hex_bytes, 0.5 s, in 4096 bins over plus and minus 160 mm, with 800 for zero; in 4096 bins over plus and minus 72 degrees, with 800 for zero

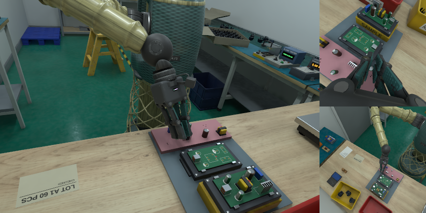R 97 355 415, 37 81 -45, -77 0 -64, 11. Camera 441, 6 56 83, 99 -11 0

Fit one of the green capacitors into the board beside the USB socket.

9B07418A4582800B72FF8
